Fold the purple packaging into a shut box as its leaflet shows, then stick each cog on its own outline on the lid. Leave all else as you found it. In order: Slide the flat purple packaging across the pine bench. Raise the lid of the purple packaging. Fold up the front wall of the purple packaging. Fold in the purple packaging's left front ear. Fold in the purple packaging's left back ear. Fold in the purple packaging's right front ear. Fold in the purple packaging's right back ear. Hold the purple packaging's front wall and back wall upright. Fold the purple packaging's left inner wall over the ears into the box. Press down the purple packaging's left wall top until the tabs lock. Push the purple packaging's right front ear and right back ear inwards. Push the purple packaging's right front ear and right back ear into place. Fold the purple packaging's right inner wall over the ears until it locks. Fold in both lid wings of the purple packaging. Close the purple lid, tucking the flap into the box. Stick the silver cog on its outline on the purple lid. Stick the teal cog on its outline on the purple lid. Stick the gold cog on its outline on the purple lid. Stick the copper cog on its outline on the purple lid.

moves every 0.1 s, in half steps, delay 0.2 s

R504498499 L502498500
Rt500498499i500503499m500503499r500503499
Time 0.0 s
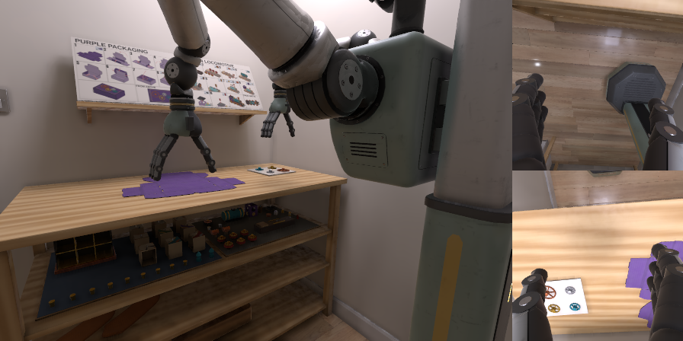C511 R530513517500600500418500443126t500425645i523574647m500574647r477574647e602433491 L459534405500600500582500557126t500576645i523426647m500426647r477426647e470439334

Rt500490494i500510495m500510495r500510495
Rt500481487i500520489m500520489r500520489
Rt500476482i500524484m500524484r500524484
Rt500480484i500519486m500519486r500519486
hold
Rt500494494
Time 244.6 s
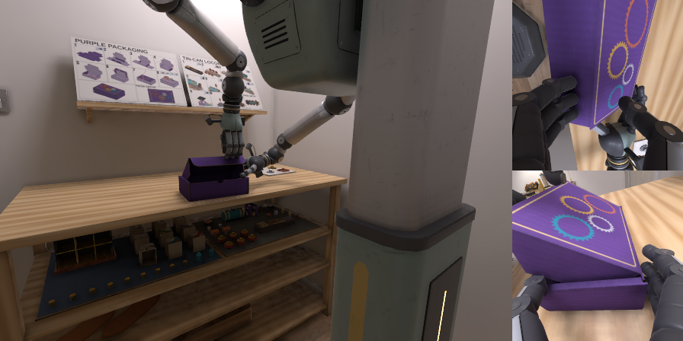C511 R482555498423529443445515582111t500434644i523563647m500563647r477563647e582483487 L479532479491598517452481586052t500536645i523465646m500466646r477468646e444424416

Rt500505502 L485526522493500497500i500501500
L488514516i500502500
Li500503500r500501501
Li500504500m500503500r500502500
Rt500506502 L496500503r500503500
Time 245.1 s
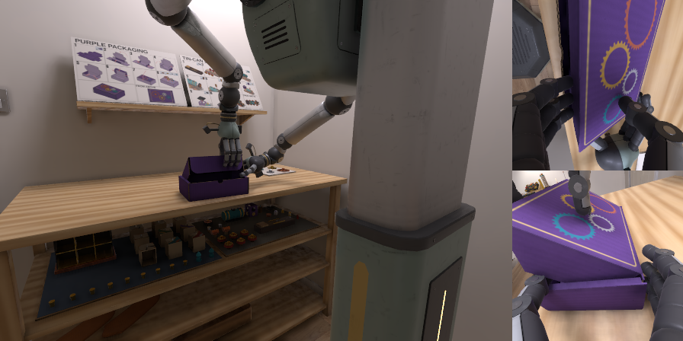C511 R482555498423528443445515582111t500434645i523563647m500563647r477563647e582483487 L477538483494599511452488587056t500536645i523462647m500462646r477462647e447431419

R504508499505498503500 Li500505500m500504501r500504500
R509502505502488502500 L494502503
R514494510502478500500t500505501 L492502503i500505500m500504500r500504500
R516488514500472500500r500498500 L492502501502498502500m500504500
R516482510498470500500m500499500r500496501 L494502499505498503500
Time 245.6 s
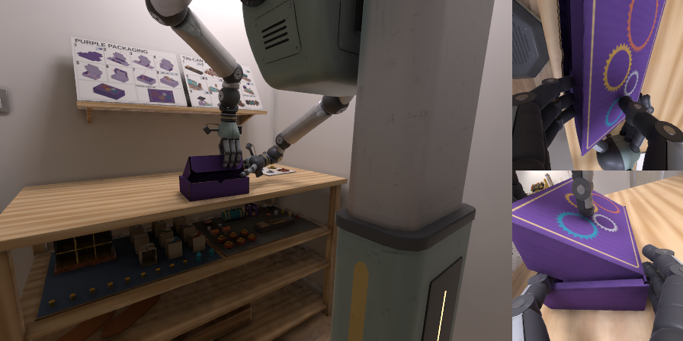C511 R483554499426528439441516579108t500437646i523563647m500563647r477566646e579482487 L477539483494599511452488587054t500536645i523464647m500464647r477464647e447431419

R511484505498480500500t500500499 L497512492513500508500e495496497
R504488497t500498499m500498500r500495501 L502522486522500511500r500502499e493502497
Rt500496499r500495500 L504526485518500510500m500502499e494514499
Rm500498500r500494500 L503526490509500505500
Rm500498500 L501524494500498500500
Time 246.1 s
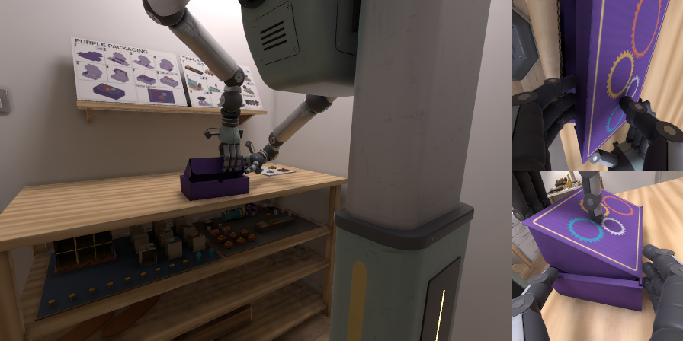C511 R486552501437527427429518568108t500439646i523563647m500564646r477565646e564481486 L477542482488597521453476585054t500537645i523466647m500466647r477465647e446431419

Rm500497500r500493501 L499522496491498495500i500501500
Rr500493502 L498516498482500490500
Rm500497501r500493502 L498512498480500487500t500499501i500501499
L498508498486500490500r500503500
Rt500499500r500492502 Lr500504500
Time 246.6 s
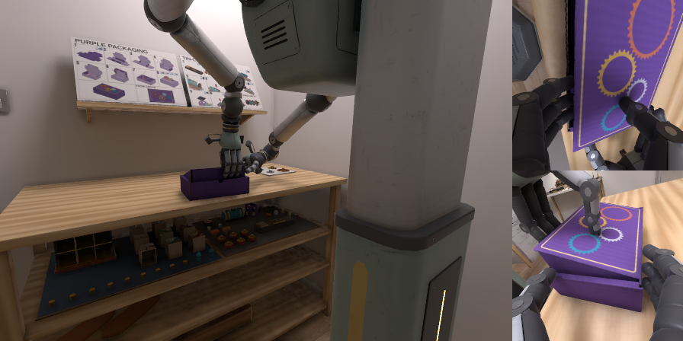C511 R486552501437527427429517568110t500436645i523563647m500564646r477565645e564481485 L478547480491598516452482586054t500537644i523465647m500465647r477464646e447435420

L498504500m500502500r500502500
Rr500492502 Lt500495500m500503500r500503500
Rm500497501 Lt500492499i500505499m500505499r500505499
Rr500491503 L498504500496500499500t500490498i500506499m500507499r500507499
L503506495487504494500
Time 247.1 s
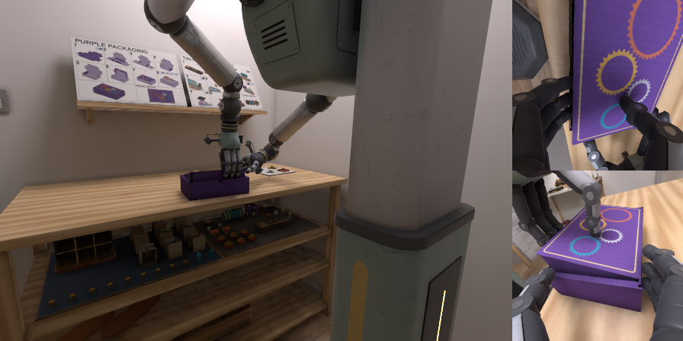C511 R486552501437527428429517568110t500435645i523563647m500563646r477564646e564481485 L478547480493599513452486586057t500537645i523463647m500463647r477462647e447436420

Rm500497501 L509508493478506489500
Rr500491502 L511510492472506486500t500491499m500506499r500506499
R503496495500500500500 L509510493469504484500
R517490508500506500500m500499500 L505512495471502484500
R533480522502514500500m500501500r500496500 L501510496476502485500t500498500i500501500m500501500
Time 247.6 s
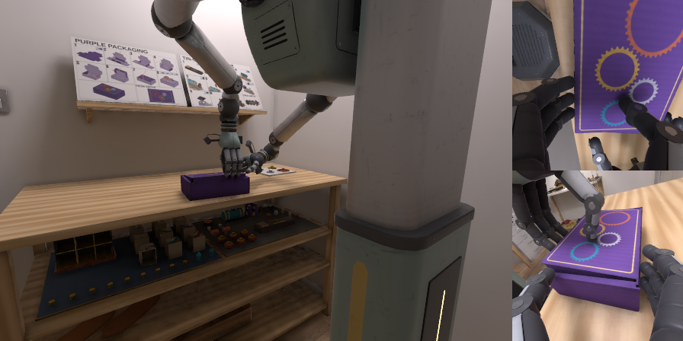C511 R486552501437527428429517569108t500435645i523563647m500561647r477561648e564481485 L479548479500600498454502589051t500534644i523466646m500465646r477465646e450438422

R547474530504518501500m500502500r500504499 L501506496484502490500t500507502i500496501m500497501r500498501
R549474529505518503500m500502499r500507498 Lt500509503i500496501r500497501
R529484518504512501500 Lt500510503
Rr500504499 Lt500510502m500499500
Rm500501500 L501508496t500510502
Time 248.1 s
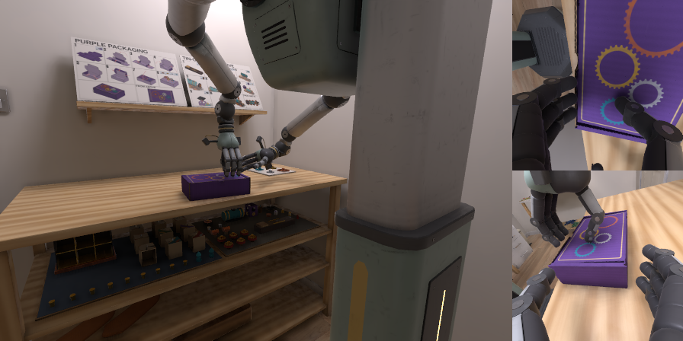C511 R496547508427528438439514578109t500435645i523563647m500562647r477560647e581476490 L480549479508599485456517588048t500532644i523466647m500466647r477466647e458442425

Lt500511502
hold
L500498498500500500500t500512502
Lt500513502
hold
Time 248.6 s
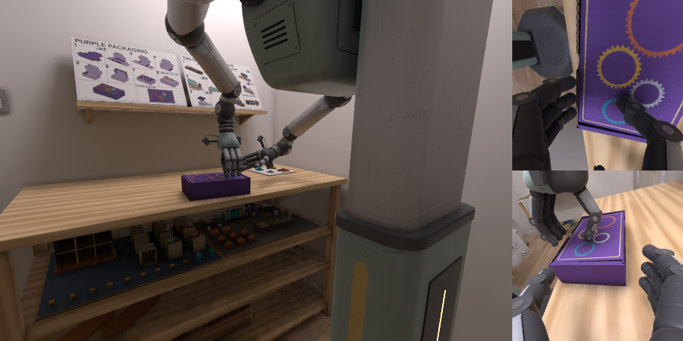C511 R496547508427529438439514578110t500435645i523563647m500563647r477562647e583476490 L480549478507599485456517588051t500534645i523465647m500465647r477465647e457442425

hold
hold
R515488508508504501500 L499510496495500497500t500506500
R531478518519508503500 L497516496493498497500t500505500
R537472521539502503500 L499518494t500505500
R534472515559492500500 L499516492495500497500t500505500
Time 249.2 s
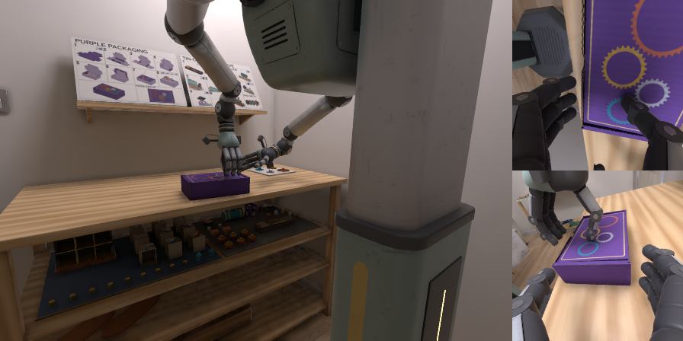C511 R497546509426530440440512579110t500435645i523563647m500563647r477562647e585475491 L480548479508599485456517588056t500539646i523465647m500465647r477465647e457441425

R532468512572482496500
R529470508578474493500 Lt500505501
R527472506573470490500
R525476505563472487500
R514484502537484491500 Lt500505502
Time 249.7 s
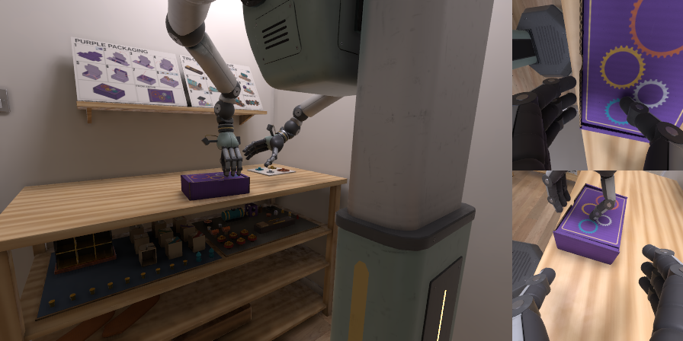C511 R507539514432559458432470567110t500435645i523563647m500563647r477562647e604456493 L480549479508599485455517588054t500537644i523465647m500465647r477465647e457442425

R504494499512494496500
hold
R498498500500500500500 Lt500504502
hold
R498498498r500501500
